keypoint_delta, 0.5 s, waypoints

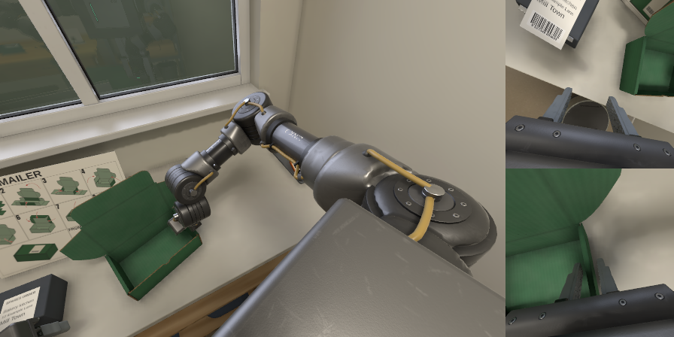R -230 632 371, -37 87 34, 68 0 74, 26. L -430 559 49, -2 95 32, 74 -20 64, 60. Base. Camera 1470, 0 71 70, 100 0 0

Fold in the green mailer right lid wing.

R583424525489506450520520483 L500500500 B500500500
